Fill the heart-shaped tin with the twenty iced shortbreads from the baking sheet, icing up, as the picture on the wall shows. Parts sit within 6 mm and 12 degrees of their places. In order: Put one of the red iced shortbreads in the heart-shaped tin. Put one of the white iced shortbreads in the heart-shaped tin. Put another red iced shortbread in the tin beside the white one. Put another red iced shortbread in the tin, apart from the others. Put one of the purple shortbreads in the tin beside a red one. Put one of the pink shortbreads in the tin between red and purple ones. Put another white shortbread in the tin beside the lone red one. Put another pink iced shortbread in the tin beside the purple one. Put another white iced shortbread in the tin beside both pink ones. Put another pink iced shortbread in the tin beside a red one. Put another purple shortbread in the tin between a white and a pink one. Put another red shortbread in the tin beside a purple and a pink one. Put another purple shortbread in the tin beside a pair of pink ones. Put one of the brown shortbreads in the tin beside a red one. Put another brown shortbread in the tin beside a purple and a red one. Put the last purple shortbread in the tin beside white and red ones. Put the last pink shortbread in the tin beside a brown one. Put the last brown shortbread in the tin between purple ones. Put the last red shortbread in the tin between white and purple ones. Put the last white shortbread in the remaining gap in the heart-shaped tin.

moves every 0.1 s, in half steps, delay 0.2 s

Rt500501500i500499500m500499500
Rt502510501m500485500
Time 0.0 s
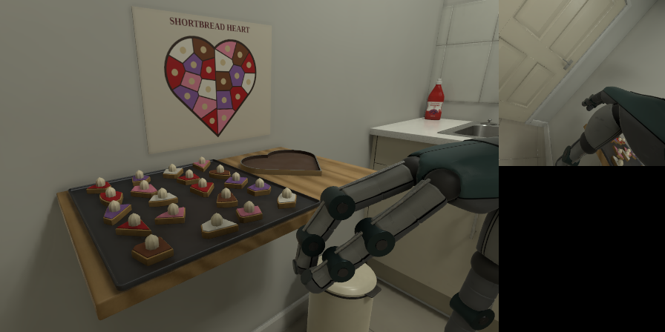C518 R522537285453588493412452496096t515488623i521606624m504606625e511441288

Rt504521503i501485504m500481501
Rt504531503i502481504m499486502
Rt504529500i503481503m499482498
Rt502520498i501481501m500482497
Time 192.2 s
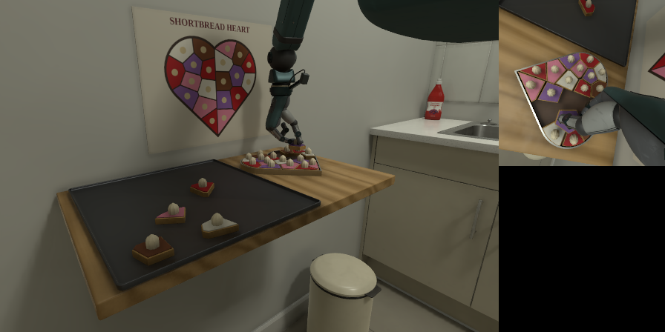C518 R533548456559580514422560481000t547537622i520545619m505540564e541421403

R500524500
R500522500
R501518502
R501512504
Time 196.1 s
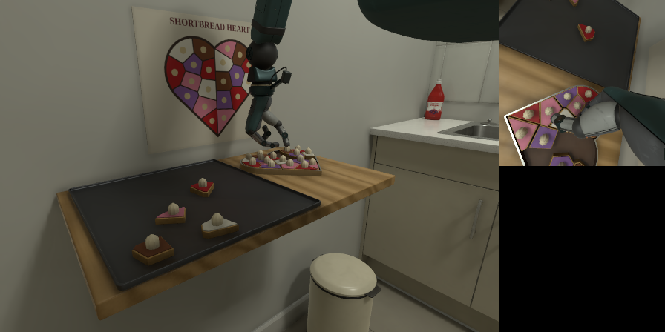C518 R517547434558580516423560479000t558528618i520543618m505540564e529412395

R437500413
R435502411499496498500
R435500414499494498500
R437500413500494500500
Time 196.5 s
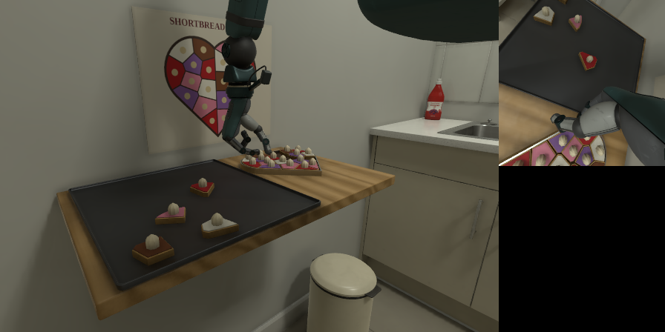C518 R503547415557580519424560476000t558528618i520543618m505540564e518409385

R437500413500496500500
R437502413500496500500
R437500413500494500500
R437500413500494500500
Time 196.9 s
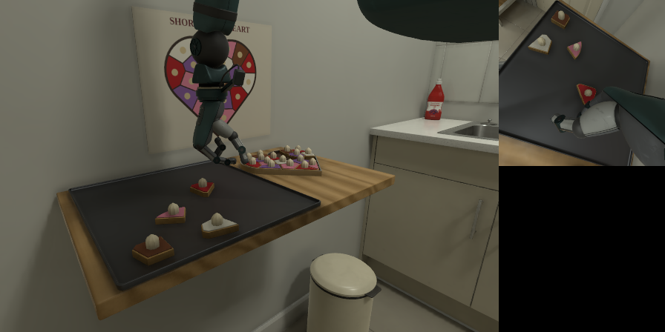C518 R489547397556580521425560472000t558528618i520543618m505540564e507407374

R437500413500494500500
R438502414500496500500
R445504424500496500500
R453506437500496500500
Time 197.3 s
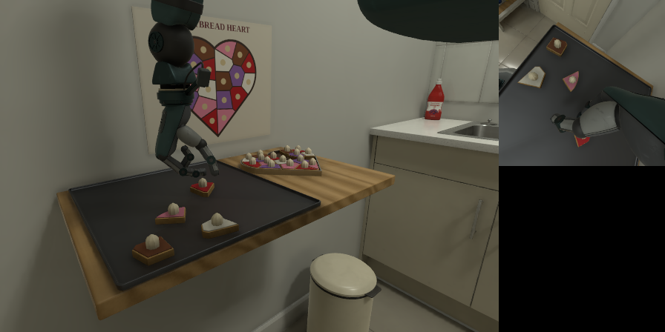C518 R475547378555580523426560469000t558528618i520543618m505540564e498408361

R467514455
R481518472
R490514487
hold
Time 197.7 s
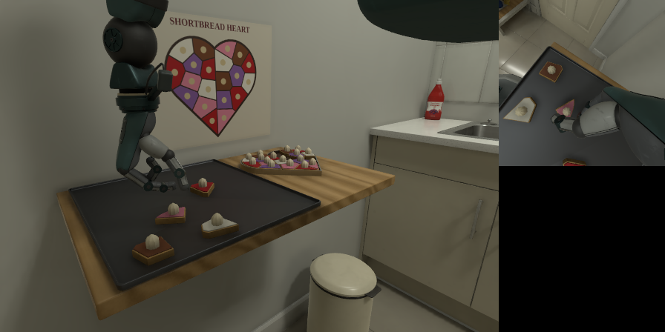C518 R465549364555580525427560467000t558528618i520543618m505540564e492410351

hold
hold
hold
R500500500500498500500t501484500
Rt499500500
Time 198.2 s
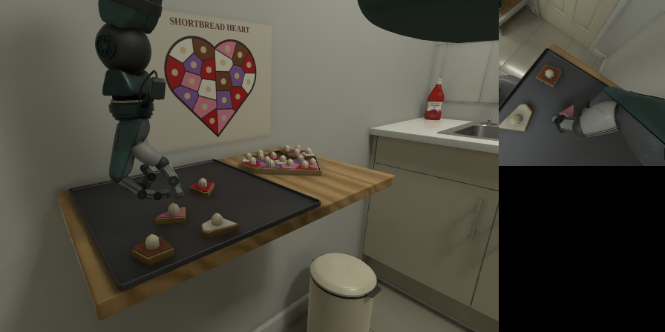C518 R464551362555580525427560467000t558528618i520543618m505540564e491412350

Rt497513501
Rt497517500
hold
hold
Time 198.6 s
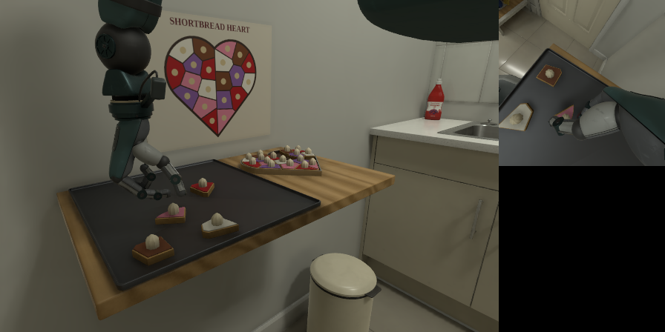C518 R464551362555580525428560467004t557522618i520543618m505540564e491412350

Rt500501500
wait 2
R503506500t500499500
R503514500
R503522500
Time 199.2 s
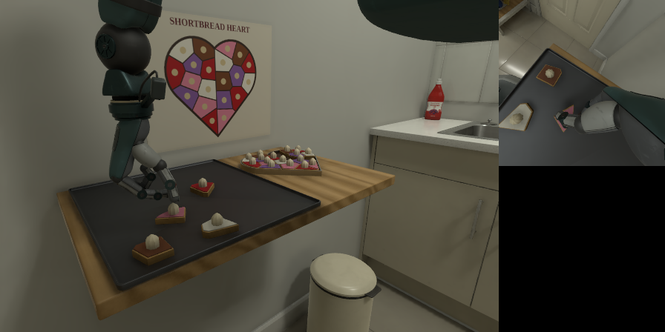C518 R464551362555580525428560467000t555537619i520543618m505540564e491412350

R501524502
R500520500
R500514500
hold
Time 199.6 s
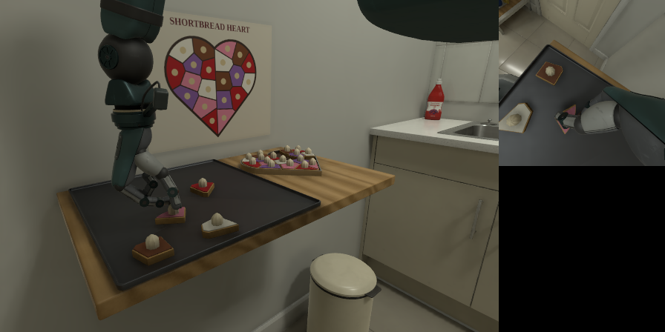C518 R464555362555580525428560467000t555536619i520543618m505540564e490415350

hold
R500500500
hold
Rt496498502
hold
Rt496500501
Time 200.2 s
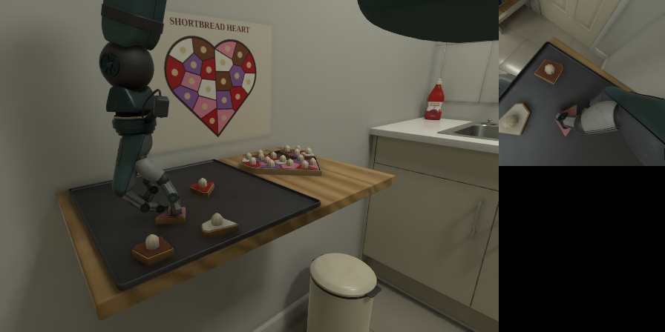C518 R464557362555580525428560467000t555536619i520543618m505540564e490417351

Rt496500501
hold
Rt496501501
Rt496504500i500501500
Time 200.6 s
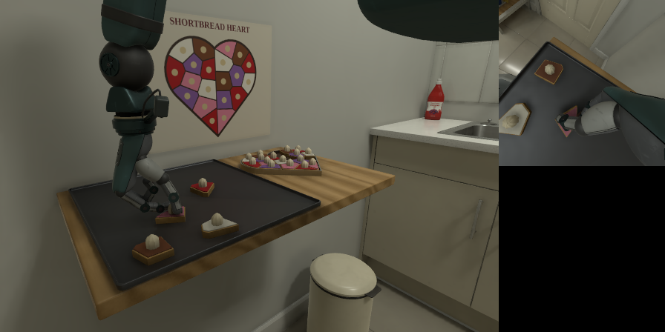C518 R464557362555580525428560467000t551535620i520543618m505540564e489417351

hold
Rt497504500
Rt497502501
Rt498501501
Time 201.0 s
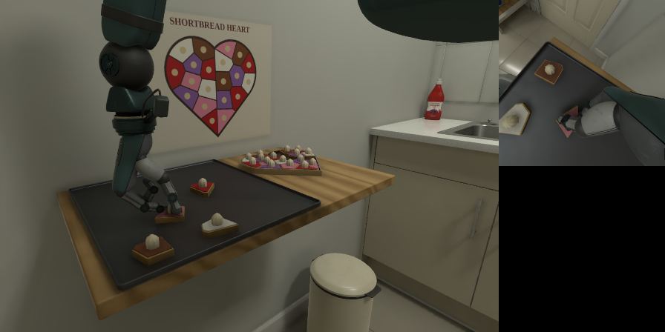C518 R464556362555580525428560467000t548536621i520544618m505540564e490417351

Ri500499500
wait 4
R500498500
R500494500
R502486499
R500478500
R500468500
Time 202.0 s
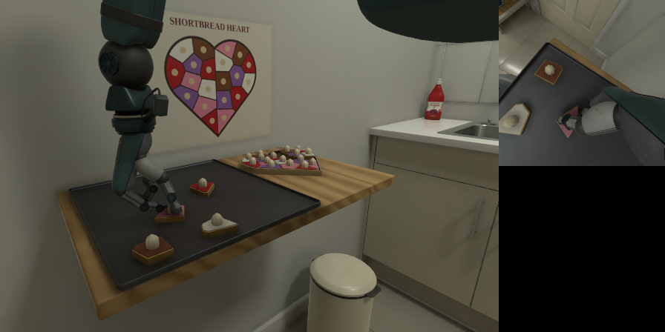C518 R464556362555580525428560467000t548535622i520544618m505540564e490416350

R502462503
R507464512
R514472525
R525480544500498500500
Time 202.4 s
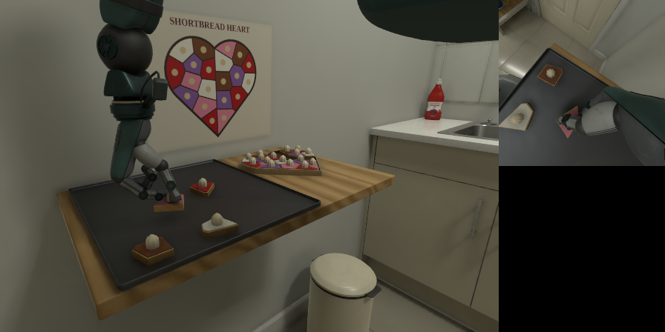C518 R464550362555580525427560467000t548536622i520543618m505540564e492411350

R532486564
R543494581500496500500
R549500589
R550500593500496500500
